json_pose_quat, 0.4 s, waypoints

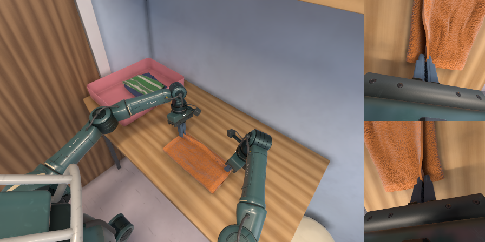R 599 -126 799, -10 25 -96, 99 0 -10, 3. L 597 124 798, -10 -25 -96, -99 0 11, 3. Base. Camera 181 -261 1475, 50 47 -72, 70 -72 2
{"right": {"position": [0.599, -0.126, 0.799], "rotation": [0.126, -0.703, -0.697, -0.055], "gripper": 0.003}, "left": {"position": [0.597, 0.124, 0.798], "rotation": [0.127, 0.706, -0.695, 0.052], "gripper": 0.003}, "base": [0.000, 0.000, 0.000]}

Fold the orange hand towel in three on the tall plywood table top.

{"right": {"position": [0.600, -0.126, 0.799], "rotation": [0.126, -0.706, -0.694, -0.055], "gripper": 0.018}, "left": {"rotation": [0.126, 0.705, -0.695, 0.054], "gripper": 0.018}}
